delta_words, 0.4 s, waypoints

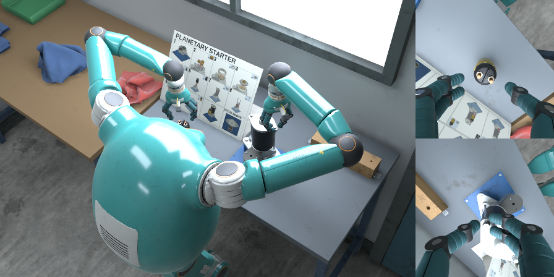R 135 1228 1037, -1 100 0, -95 -1 -31, 13, tips 0 -16 146, 12 14 146, -12 15 146. L -202 1343 1205, 0 100 1, -100 0 -3, 62, tips 0 40 146, 12 -39 147, -12 -39 147. Base. Camera 1465, -6 78 63, 100 8 0

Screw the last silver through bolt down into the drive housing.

R right 4 down 1 away 4 ccw 55 close 11t500507500i500495500m500497500 L down 1 tipaway 0 open 1t500500500i500500500m500499500 B500500500
